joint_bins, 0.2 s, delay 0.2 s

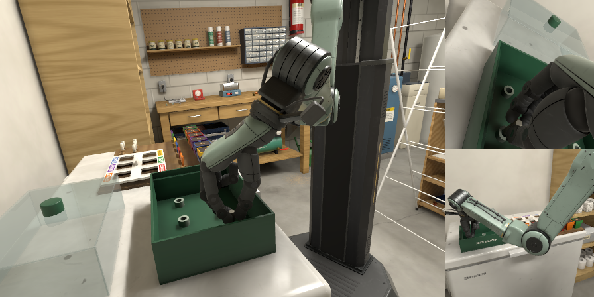R joints -21 21 94 -33 -96 58, 657 116 62, 2 3 -100, 71 -71 0, 2, tips 19 44 148, 31 65 150, 8 66 149, -14 49 73. Torso joints 678. Base. Camera 915 393 297, -63 -71 -30, -73 68 -8

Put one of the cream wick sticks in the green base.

128 127 125 128 131 130 0 128 128 128 128 128 128 128 128 128 128 128 128 128 128 128 128
